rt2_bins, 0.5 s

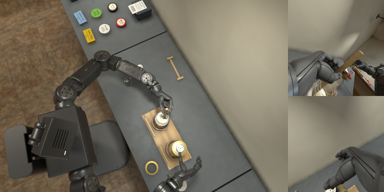R 549 -239 1079, 44 78 -45, 87 -50 -2, 76, tips 13 -5 105, 18 83 105, 3 84 105, -11 84 102, -23 84 88. L 524 -2 1044, -36 -93 -3, -93 37 -1, 9, tips 13 -29 104, 20 -50 105, 5 -50 105, -8 -36 47, -18 -35 43. Base. Camera 353 -159 2009, 9 27 -96, 95 -31 0

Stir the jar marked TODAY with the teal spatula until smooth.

0 128 128 128 128 128 128 15 128 128 128 128 128 128 128 128 128 128 128 128 128 128 128 137 102 128 107 138 128 255 128 128 128 128 128 128 128 128 128 128 128 128 128 128 128 128 128 128
